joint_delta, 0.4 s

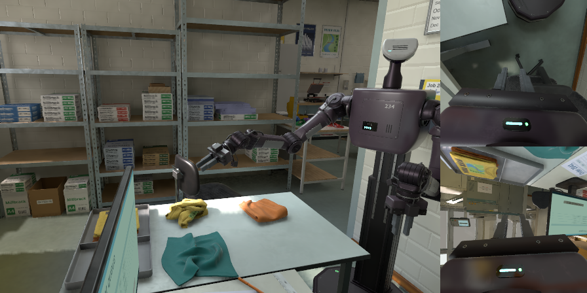R joints 39 27 -8 66 -16 -37 24, 798 -403 307, 89 -14 -43, 9 99 -14, 26. L joints -3 0 -1 118 1 -115 47, 415 222 163, 0 0 -100, -73 68 0, 26. Torso joints 786. Base. Camera 1439 476 662, -62 -74 -24, -77 64 2

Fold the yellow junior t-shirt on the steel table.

R441438638513590419416500 L500500500499500501500500 T501 B500500500
